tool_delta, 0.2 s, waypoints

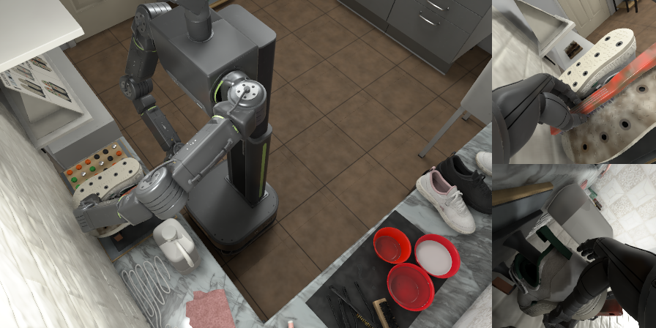R -338 1147 505, -78 -7 -63, 63 0 -78, 81, tips 13 -19 99, 18 97 99, 4 98 100, -10 98 98, -23 94 81. L -469 1075 429, 4 100 3, 63 0 -78, 14, tips 15 -26 105, 20 -51 105, 6 -52 105, -9 -36 47, -18 -35 43. Base. Camera 1271, 0 87 49, 100 0 0

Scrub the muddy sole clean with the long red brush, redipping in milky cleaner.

R500500500t500512505i500492505m500492505r500491505l500488508 L500500500500500500486t501476491i498513495m499510495r500501500l500500500 B500500500
